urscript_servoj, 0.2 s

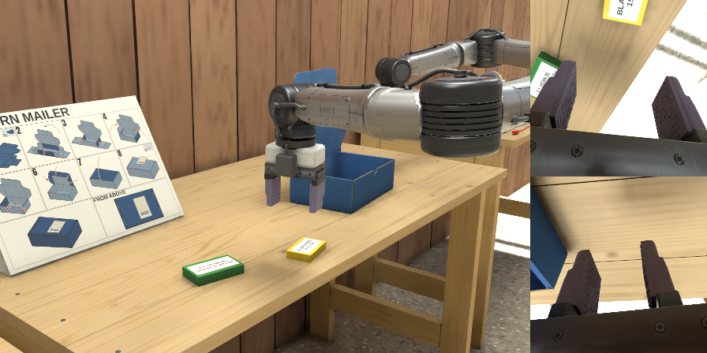R joints 96 42 -103 103 92 -80 63, 523 -198 124, 0 0 -100, -4 -100 0, 40. L joints 87 79 -92 105 88 -86 -59, 450 480 125, 0 0 -100, -100 -8 0, 72. Torso joints 250. Camera -43 1379 451, 51 -82 -26, -85 -52 0
servoj([1.6685, 0.7341, -1.7912, 1.8048, 1.6040, -1.4013, 1.0954]) # right
rq_move(146) # right
servoj([1.5247, 1.3710, -1.6021, 1.8279, 1.5419, -1.4973, -1.0308]) # left
rq_move(60) # left
set_torso([0.250])

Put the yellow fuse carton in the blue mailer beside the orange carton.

servoj([1.6688, 0.7347, -1.7913, 1.8046, 1.6042, -1.4018, 1.0946]) # right
servoj([1.5119, 1.3627, -1.6072, 1.8377, 1.5330, -1.4813, -1.0101]) # left
